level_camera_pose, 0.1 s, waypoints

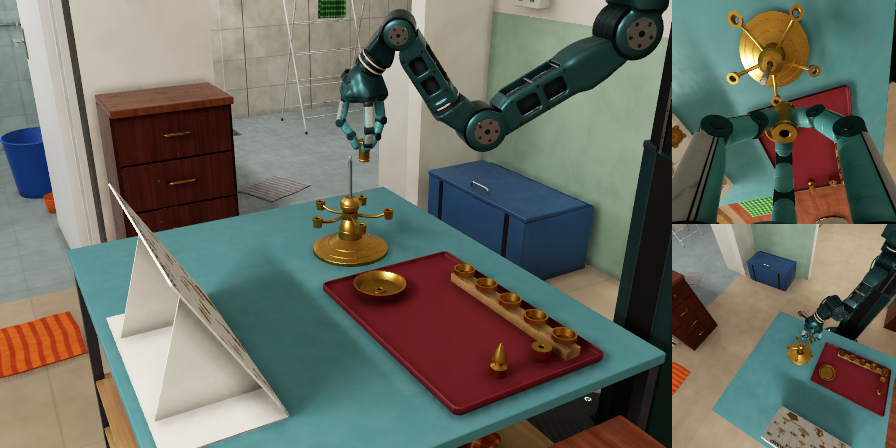R 54 418 1369, 1 100 -1, 94 -1 -34, 16, tips 0 -15 151, 14 8 152, -15 8 152. Base. Camera 677, 0 40 92, 100 1 0
R513604592501600499594499466016t500500500i500500500m500500500 B500500500

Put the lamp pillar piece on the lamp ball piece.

R506601600500600499594500465001t500520488i473485481m528485480
